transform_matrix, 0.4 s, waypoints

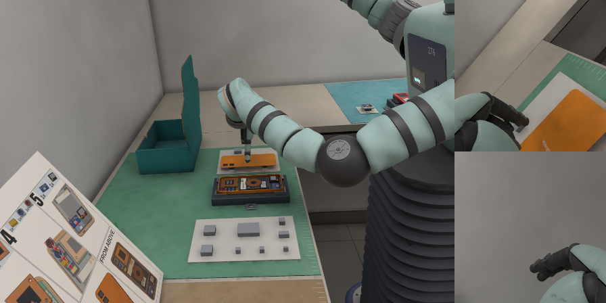R 466 -46 448, 40 75 -52, 91 -37 17, 81, tips 13 -10 103, 18 89 104, 3 90 105. L 528 -50 58, 0 -1 -100, 1 100 -1, 59, tips 13 10 103, 13 -86 105, 5 -37 63. Camera 514 847 480, 7 -90 -42, -100 -4 -8
right matrix: 0.060 0.913 0.402 0.466 0.546 -0.368 0.753 -0.046 0.836 0.174 -0.521 0.448; gripper: 0.081; thumb: 0.013 -0.010 0.103; index: 0.018 0.089 0.104; middle: 0.003 0.090 0.105
left matrix: -1.000 0.012 -0.002 0.528 0.012 1.000 -0.013 -0.050 0.002 -0.013 -1.000 0.058; gripper: 0.059; thumb: 0.013 0.010 0.103; index: 0.013 -0.086 0.105; middle: 0.005 -0.037 0.063

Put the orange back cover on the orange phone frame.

right matrix: 0.059 0.913 0.403 0.466 0.547 -0.367 0.753 -0.046 0.835 0.176 -0.521 0.448
left matrix: -1.000 0.012 0.000 0.529 0.012 1.000 -0.014 -0.075 0.000 -0.014 -1.000 0.044; gripper: 0.060; thumb: 0.013 0.011 0.103; index: 0.013 -0.089 0.104
